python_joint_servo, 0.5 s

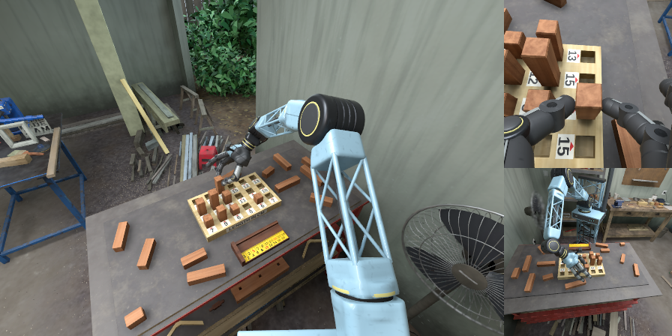R joints 0 54 19 75 30 69 -33, 767 323 128, -34 62 -71, 87 50 2, 30, tips 0 -28 175, 30 95 176, 0 26 178, -30 94 176. Torso joints 493. Base. Camera 25 202 823, 76 -1 -65, -2 -100 0
arm.servo_j([0.002, 0.945, 0.327, 1.307, 0.523, 1.209, -0.571])
arm.gripper.move(0.030)
arm.move_thumb(0.000, -0.028, 0.175)
arm.move_index(0.030, 0.095, 0.176)
arm.move_middle(0.000, 0.026, 0.178)
arm.move_ring(-0.030, 0.094, 0.176)
torso.move(0.493)
base.move(0.000, 0.000, 0.000)

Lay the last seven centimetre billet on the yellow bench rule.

arm.servo_j([-0.014, 0.910, 0.296, 1.305, 0.471, 1.193, -0.568])
arm.gripper.move(0.050)
arm.move_thumb(0.000, -0.037, 0.175)
arm.move_index(0.030, 0.122, 0.159)
arm.move_middle(0.000, 0.036, 0.178)
arm.move_ring(-0.030, 0.121, 0.160)
